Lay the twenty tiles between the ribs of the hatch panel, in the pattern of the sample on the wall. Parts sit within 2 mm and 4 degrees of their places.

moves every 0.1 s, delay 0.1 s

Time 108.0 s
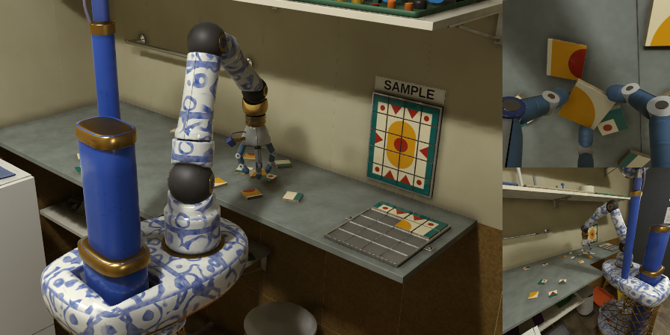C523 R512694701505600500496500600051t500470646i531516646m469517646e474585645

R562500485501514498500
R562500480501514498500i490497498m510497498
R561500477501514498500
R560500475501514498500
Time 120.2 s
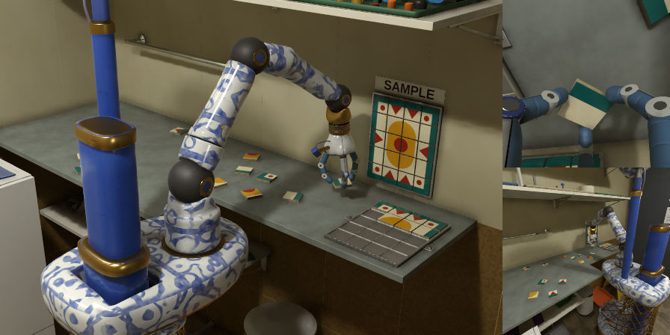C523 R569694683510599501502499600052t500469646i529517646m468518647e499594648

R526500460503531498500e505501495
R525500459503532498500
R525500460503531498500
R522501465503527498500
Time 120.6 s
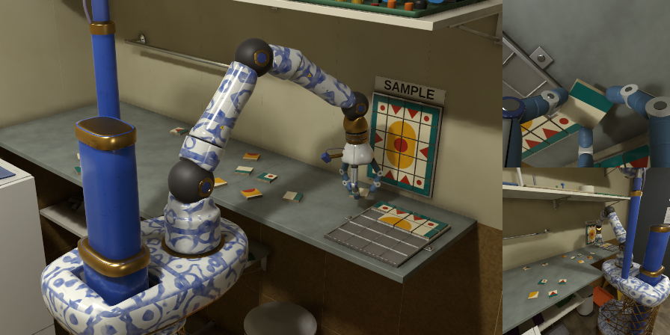C523 R580694666513599501546494589052t500469646i529517646m468518647e502595645

R517501472503521498500m512496497
R512501481502515499500
R507500488501509499500
R504500495500505499500
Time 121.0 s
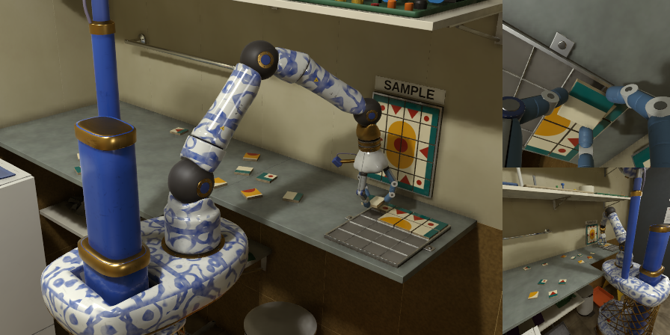C523 R585694657514599501565490575052t500469646i529517646m468518647e505596644

R501500498
R500500500500500500500
hold
R500501500
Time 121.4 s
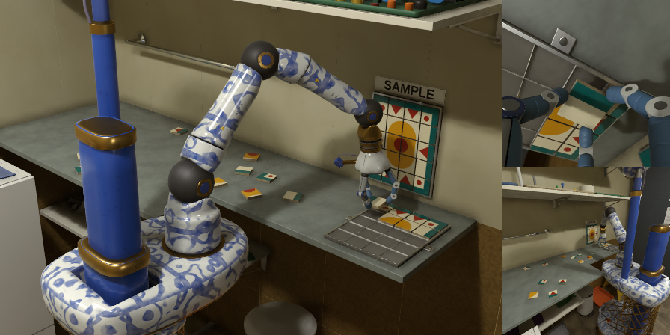C523 R586694657515599501566490574052t500469646i529517646m468518647e505596644

R500507500500500501500
R500514500501500502500
R500515500
R500513499
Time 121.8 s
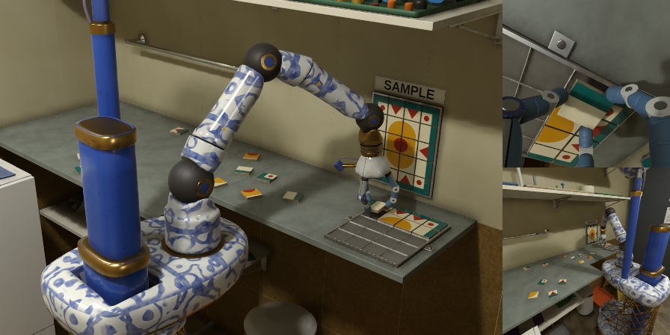C523 R586699657513599501567490574052t500469646i529517646m468518647e507598645

R499509500
R499507500
R498503500
R497501500t500504500i492498499m509497498
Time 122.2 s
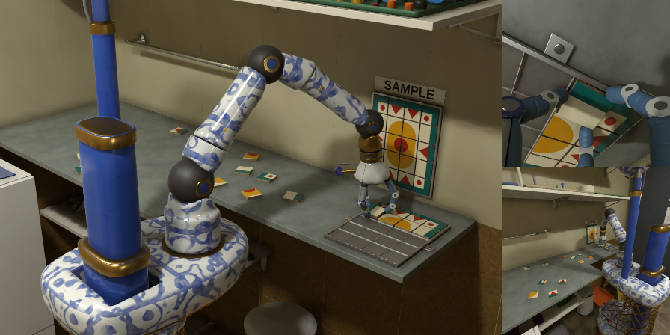C523 R585702657513599502567490574052t500469646i529517646m468518647e508598645

R497501500t500501500i497499500m503499499
Rt500499500i501500500m499500500
Rt500498500i502500500m499500500
Rt500498500m499501500
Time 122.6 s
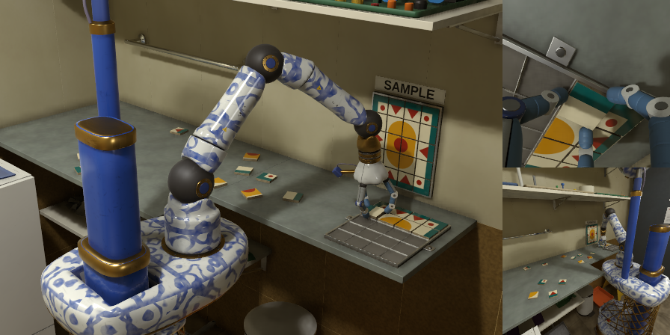C523 R585702657513599502567490574055t500468646i530518646m466519647e508598645

Rt500497500i503501501m499501500
Rt500496500i505502501m498502500
Ri506502501m498502500
Rt500496500i504502500m499501500
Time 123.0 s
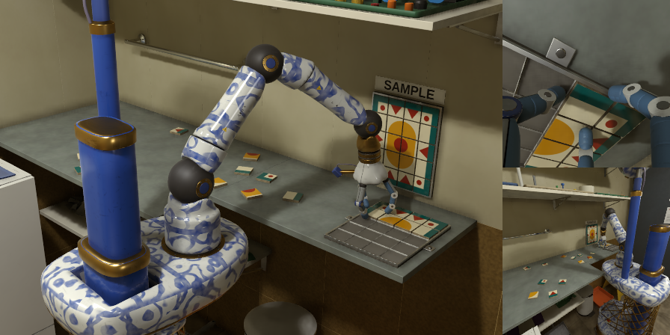C523 R585702657513599501567490574061t500464646i534519647m464520647e508598645

Ri501501500
hold
hold
R500495500t500497500i502501500m498502500
R499490501t500496500
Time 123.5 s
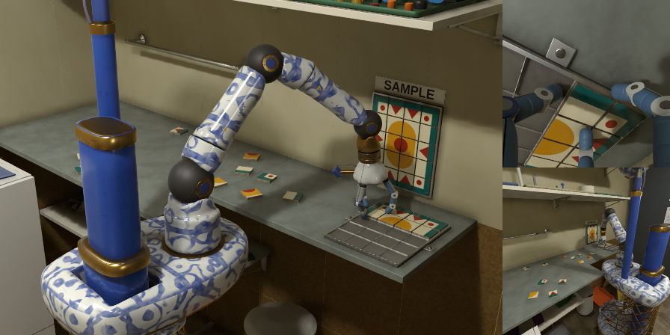C523 R585702657513599501567490574064t500461646i535520647m464521647e508598645

R495484505500501500500m499501500
R490480511501502499500i501501500
R481478520503504498500i501501500
R473480528504506498500
